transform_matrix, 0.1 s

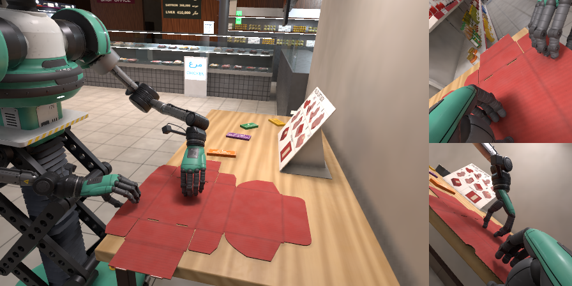R 296 -50 7, 56 24 -79, 73 31 61, 36, tips 15 21 124, 21 72 125, 4 73 125, -12 73 122, -28 75 109. L 456 39 19, 2 -4 -100, -11 99 -4, 31, tips 15 -24 124, 21 -70 126, 4 -70 125, -12 -71 122, -27 -73 109. Base. Camera 649 -660 487, -15 91 -39, 98 18 4
right matrix: -0.391 0.730 0.561 0.296 0.921 0.307 0.241 -0.050 0.003 0.611 -0.792 0.007; gripper: 0.036; thumb: 0.015 0.021 0.124; index: 0.021 0.072 0.125; middle: 0.004 0.073 0.125; ring: -0.012 0.073 0.122; little: -0.028 0.075 0.109
left matrix: -0.993 -0.114 0.017 0.456 -0.115 0.993 -0.038 0.039 -0.012 -0.040 -0.999 0.019; gripper: 0.031; thumb: 0.015 -0.024 0.124; index: 0.021 -0.070 0.126; middle: 0.004 -0.070 0.125; ring: -0.012 -0.071 0.122; little: -0.027 -0.073 0.109
base: 0.000 0.000 0.000

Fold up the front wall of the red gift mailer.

right matrix: -0.391 0.731 0.559 0.315 0.921 0.308 0.240 -0.051 0.004 0.609 -0.793 0.011; thumb: 0.015 0.022 0.124; index: 0.021 0.071 0.125
left matrix: -0.993 -0.114 0.013 0.455 -0.114 0.992 -0.049 0.039 -0.008 -0.050 -0.999 0.008; gripper: 0.030; thumb: 0.013 -0.025 0.125; little: -0.027 -0.072 0.109
